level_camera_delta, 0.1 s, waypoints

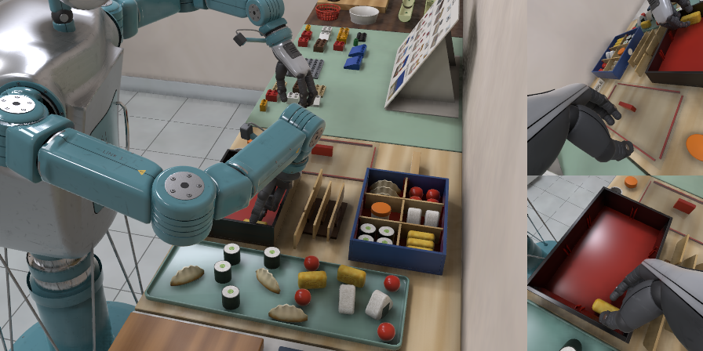R -18 747 974, -46 79 -40, 24 54 81, 12, tips 15 28 125, 15 67 126, 7 43 73. L 65 679 1337, 0 100 0, -72 0 69, 40, tips 15 -20 124, 21 -74 125, 4 -74 125. Base. Camera 1590, 0 55 83, 100 1 0

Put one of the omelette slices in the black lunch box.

R498496497480500505501t500500500i501500500m500500501 L500500500500500500501t500501500i500500500m500501500 B500500500
